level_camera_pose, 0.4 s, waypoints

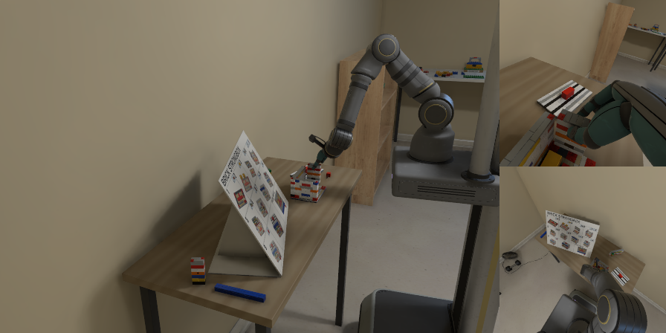R 226 569 1438, -49 84 23, 42 -1 91, 5, tips 13 27 104, 14 51 105, 6 38 52. Base. Camera 654, -1 37 93, 100 3 0
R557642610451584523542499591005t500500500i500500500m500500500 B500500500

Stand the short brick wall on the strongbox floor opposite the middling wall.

R556642609451584523542500591000t502510497i501490497
